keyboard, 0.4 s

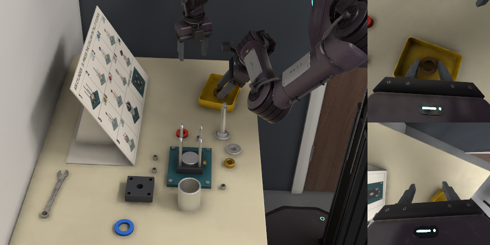R 47 1061 1590, 0 100 0, 92 0 38, 70. L 139 1117 1474, -53 85 2, 4 0 100, 48. Base. Camera 1995, 1 65 76, 100 -2 0

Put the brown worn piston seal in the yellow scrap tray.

L> f6 z15
